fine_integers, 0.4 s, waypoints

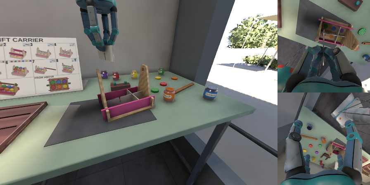R 364 -318 317, 0 0 -100, 0 100 0, 126, tips 0 -73 123, 72 0 123, 0 72 123, -72 0 123. L 456 42 197, -1 0 -100, 98 -19 -2, 0, tips 0 6 123, 8 0 123, 0 -8 123, -6 0 122. Base. Head -8 27. Camera 168 -13 200, 88 -12 -46, -14 -99 0
36370,-31823,31653,-1,-31402,2,12610,0,-7255,12322,7237,0,12328,0,7236,12328,-7237,0,12328,45591,4179,19710,-24181,-19862,135,14,0,588,12283,761,0,12273,0,-766,12313,-645,0,12233,0,0,0,-1366,4727

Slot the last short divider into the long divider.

36380,-31784,31660,-1,-31405,-4,12610,0,-7253,12323,7235,0,12329,0,7235,12329,-7235,0,12329,47204,1902,10500,-24190,-19976,121,0,0,-1479,10797,-2135,0,9926,0,2245,9858,2058,0,9929,0,2,-3,-1367,4727
